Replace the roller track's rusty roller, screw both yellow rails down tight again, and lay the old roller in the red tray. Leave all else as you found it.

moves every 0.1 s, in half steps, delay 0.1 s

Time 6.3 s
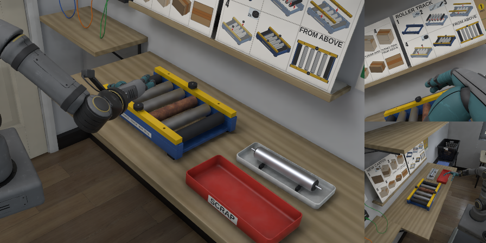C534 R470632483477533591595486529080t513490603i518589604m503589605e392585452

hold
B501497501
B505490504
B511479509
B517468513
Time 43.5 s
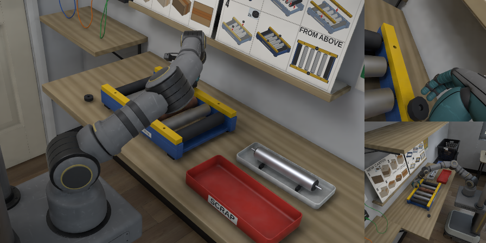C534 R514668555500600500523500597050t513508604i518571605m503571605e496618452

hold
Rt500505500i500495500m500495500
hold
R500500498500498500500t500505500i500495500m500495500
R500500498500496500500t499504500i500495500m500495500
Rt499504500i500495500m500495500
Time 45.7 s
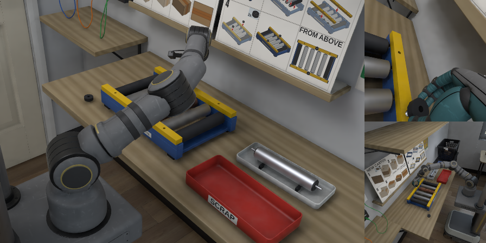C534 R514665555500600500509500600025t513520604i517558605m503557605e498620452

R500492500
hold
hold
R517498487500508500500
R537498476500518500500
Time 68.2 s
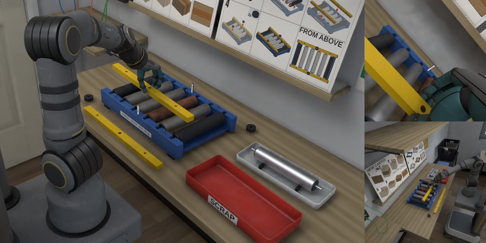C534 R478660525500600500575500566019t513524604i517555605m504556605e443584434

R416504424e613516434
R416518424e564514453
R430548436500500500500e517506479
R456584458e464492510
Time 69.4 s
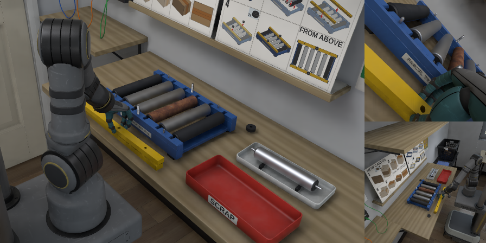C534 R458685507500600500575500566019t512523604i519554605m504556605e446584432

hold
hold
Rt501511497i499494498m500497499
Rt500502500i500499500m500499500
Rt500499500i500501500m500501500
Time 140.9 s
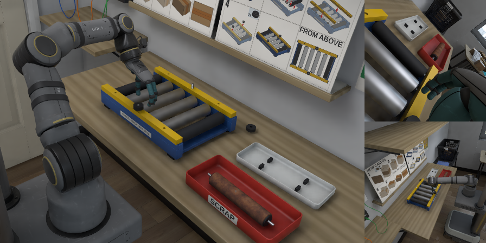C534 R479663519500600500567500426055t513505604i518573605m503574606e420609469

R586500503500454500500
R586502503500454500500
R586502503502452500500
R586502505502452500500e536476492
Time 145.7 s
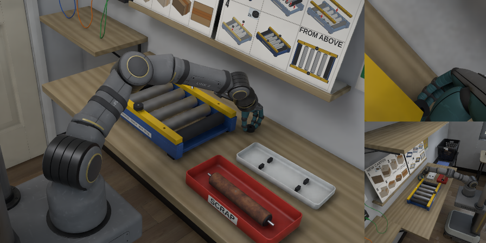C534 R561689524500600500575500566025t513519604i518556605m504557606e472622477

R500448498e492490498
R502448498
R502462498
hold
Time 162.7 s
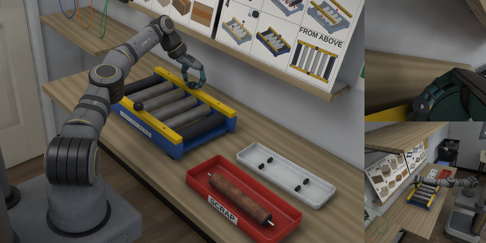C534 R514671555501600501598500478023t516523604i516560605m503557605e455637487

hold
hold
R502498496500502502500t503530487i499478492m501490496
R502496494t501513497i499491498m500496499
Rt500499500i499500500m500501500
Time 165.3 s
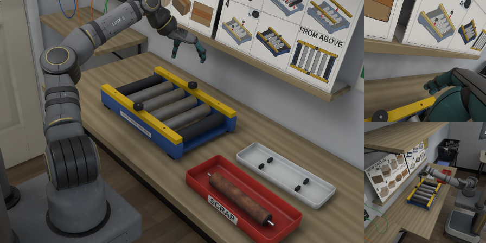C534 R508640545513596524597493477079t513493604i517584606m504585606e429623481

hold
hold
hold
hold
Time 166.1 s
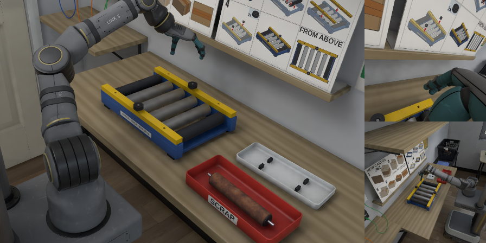C534 R507638543515595527597492476079t513493604i517584606m504585606e425621479

hold
hold
hold
hold
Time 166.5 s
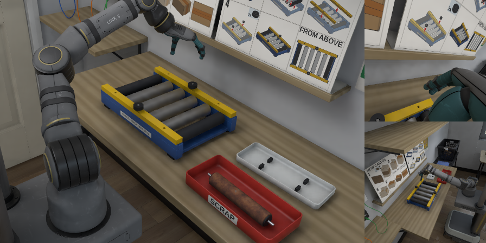C534 R507638544515595527597492476079t513493604i517584606m504585606e425621479

done
